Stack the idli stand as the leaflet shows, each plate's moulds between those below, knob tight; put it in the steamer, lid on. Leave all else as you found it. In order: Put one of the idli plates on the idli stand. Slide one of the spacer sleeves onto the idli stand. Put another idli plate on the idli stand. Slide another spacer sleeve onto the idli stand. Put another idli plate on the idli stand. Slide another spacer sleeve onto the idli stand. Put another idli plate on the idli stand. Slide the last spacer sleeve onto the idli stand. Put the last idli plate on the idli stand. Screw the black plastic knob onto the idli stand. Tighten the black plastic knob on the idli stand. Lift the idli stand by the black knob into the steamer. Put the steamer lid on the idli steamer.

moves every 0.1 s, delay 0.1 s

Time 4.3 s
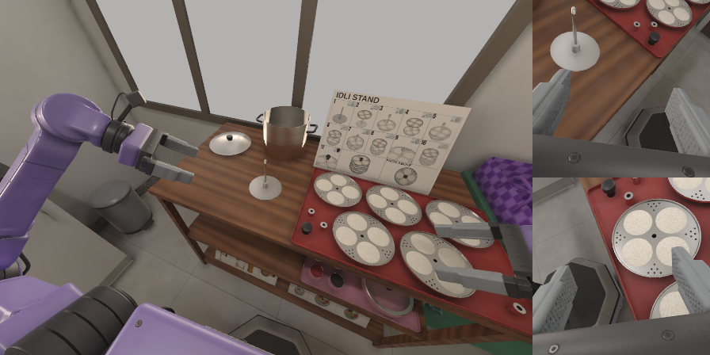C545 R581590288437567540558507581094e622568184 L454574331580559512520493402094e371592270 E517545

B500500415
R501500500 B500500415
B499500417
B499500421
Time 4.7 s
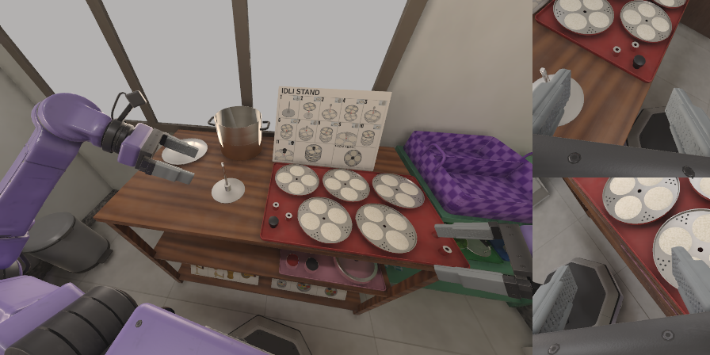C545 R581590288437567540558507581094e622568184 L454574331580559512520493402094e371592270 E517545

B499500426
B500500432
R499500500 B500500439
B500500448
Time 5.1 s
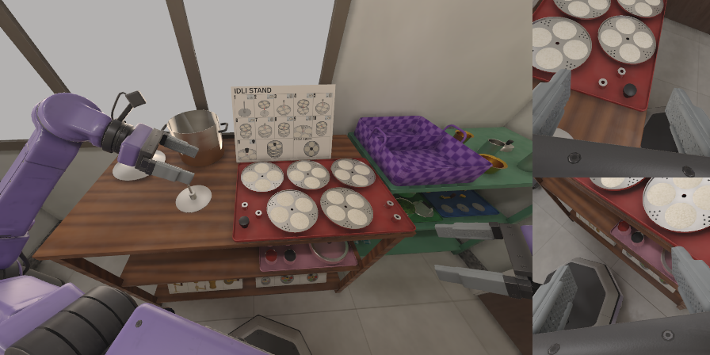C545 R581590288437567540558507581094e622568184 L454574331580559512520493402094e371592270 E517545

R499500500 B500500458
B500500469
R499500501 L499500500 B500500479
hold
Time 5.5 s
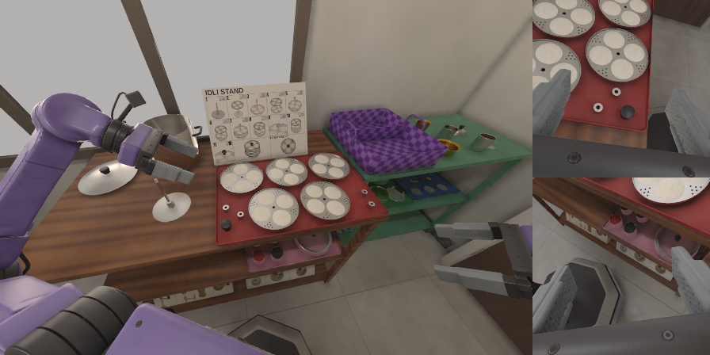C545 R580590288437567540558507581094e622568184 L454574331580559512520493402094e371592270 E517545

R499500501 L498500500
hold
hold
hold
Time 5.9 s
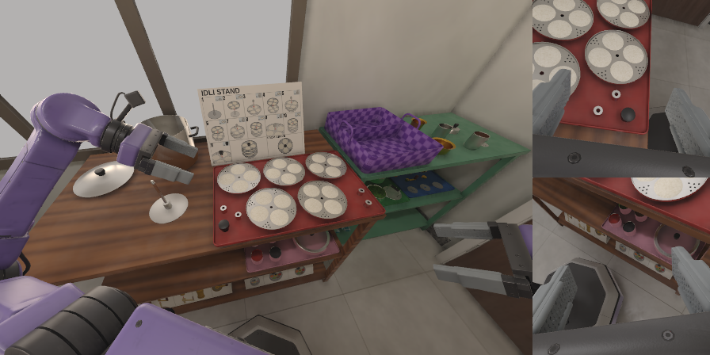C545 R580590288437567540558507581094e622568184 L454574331580559512520493402094e371592270 E517545

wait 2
R498497502501500502500
R494492506504500505500
R489484511507499508500
R485475517511499512500
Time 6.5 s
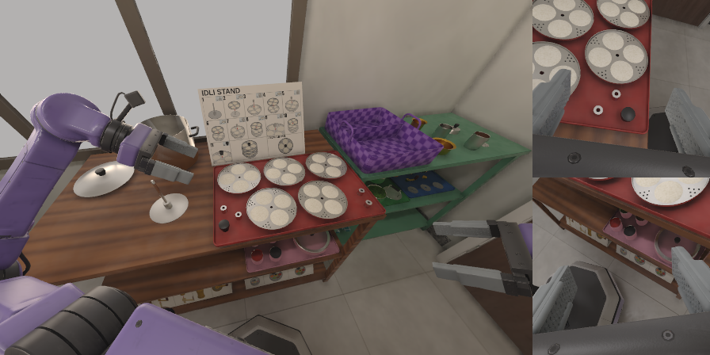C545 R579589289435564541558507581094e622568185 L454574331580559512520493402094e371592270 E517545

R481465522515500517500
R480456527518501521500
R480447530521502524500
R483438533523504527500
